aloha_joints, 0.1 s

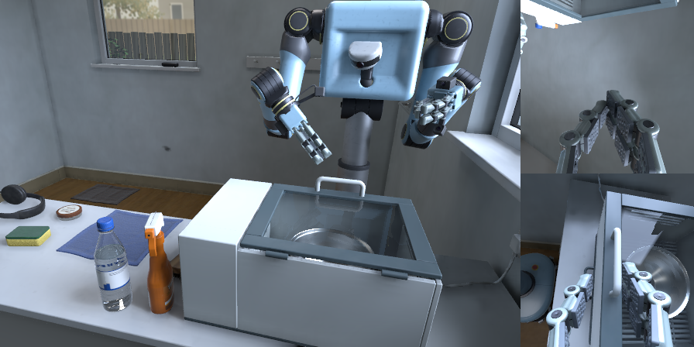R joints 18 5 108 50 -108 106, 461 -110 303, 13 67 -73, 98 4 21, 34. L joints -2 -7 136 34 -68 -31, 473 99 425, 80 -55 -23, 56 83 -1, 0. Torso joints 682. Camera 1276 -86 558, -91 -21 -36, -23 97 2
[-0.037, -0.122, 2.368, 0.598, -1.181, -0.535, 0.00, 0.317, 0.086, 1.879, 0.880, -1.877, 1.843, 0.33, 0.682]

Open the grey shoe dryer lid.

[-0.037, -0.123, 2.366, 0.629, -1.163, -0.559, 0.00, 0.305, 0.071, 1.877, 0.865, -1.850, 1.859, 0.33, 0.682]
